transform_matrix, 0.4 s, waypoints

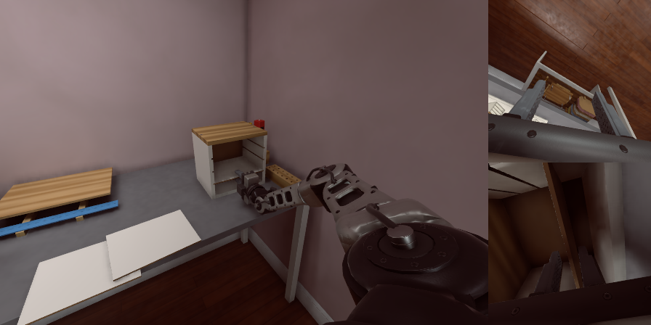R 575 -642 829, 92 -40 1, 1 0 -100, 26. L 555 533 957, 16 -1 -99, -1 100 -1, 70. Base. Head -52 25. Camera 97 -72 1243, 56 -71 -43, -79 -62 0
right matrix: -0.402 0.007 0.915 0.575 -0.916 -0.002 -0.402 -0.642 -0.001 -1.000 0.007 0.829; gripper: 0.026
left matrix: -0.986 -0.008 0.165 0.555 -0.010 1.000 -0.007 0.533 -0.164 -0.008 -0.986 0.957; gripper: 0.070
base: 0.000 0.000 0.000
head: -0.905 0.443

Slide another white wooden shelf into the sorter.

right matrix: -0.404 0.011 0.915 0.526 -0.915 -0.008 -0.404 -0.618 0.003 -1.000 0.013 0.830
left matrix: -0.986 -0.009 0.165 0.555 -0.010 1.000 -0.007 0.534 -0.164 -0.008 -0.986 0.957
